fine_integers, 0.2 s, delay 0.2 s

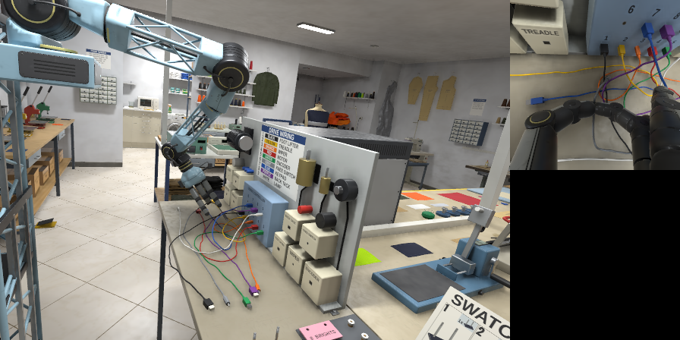R 595 183 99, 54 -20 -82, -14 -98 14, 0, tips 0 -11 160, 30 106 172, 0 7 162, -30 100 175. Base. Camera 230 -982 565, 43 87 -24, 90 -41 11
59465,18263,9936,28292,-1427,8618,0,0,-1117,15956,3034,10614,17153,0,665,16151,-3034,9991,17461,0,0,0

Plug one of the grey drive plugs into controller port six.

57646,19101,10030,28934,2339,8983,0,0,868,14452,3034,10742,17047,0,-2384,13673,-3034,9961,17479,23,0,-3
